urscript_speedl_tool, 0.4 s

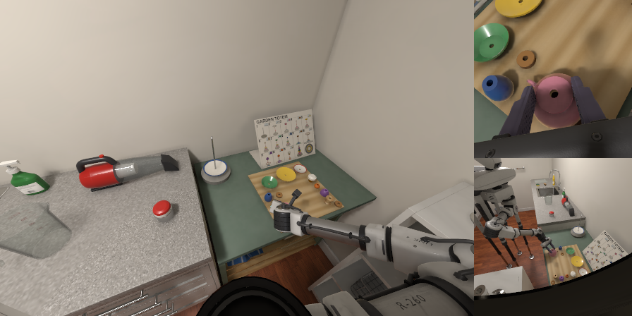R 221 627 405, 32 68 66, 90 0 -44, 45. Base. Head 14 40. Camera 691, 0 65 76, 100 0 0

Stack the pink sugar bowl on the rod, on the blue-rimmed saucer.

speedl(in_tool([0.016, 0.001, -0.015, 0.00, 0.00, 0.00]), a=5)
rq_move(178)
set_base([0.000, 0.000, 0.000])
set_head([0.00, 0.00])
